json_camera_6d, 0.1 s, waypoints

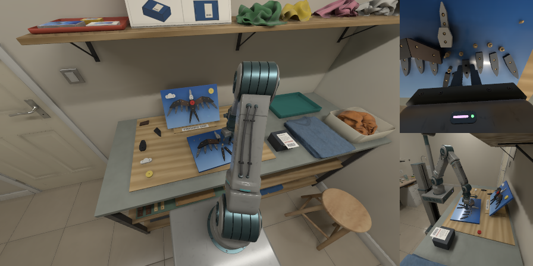R 183 52 854, -1 68 73, 92 -29 28, 17. Base. Head -14 47. Camera 1543, 0 -68 -73
{"arm": {"position": [0.183, 0.052, 0.854], "rotation": [-0.398, -0.672, 0.624, 0.917, -0.287, 0.276], "gripper": 0.017}, "base": [0.000, 0.000, 0.000], "head": [-0.253, 0.821]}

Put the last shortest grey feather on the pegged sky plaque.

{"arm": {"position": [0.183, 0.053, 0.856], "rotation": [-0.399, -0.672, 0.624, 0.917, -0.287, 0.276], "gripper": 0.000}, "base": [0.000, 0.000, 0.000], "head": [-0.252, 0.822]}
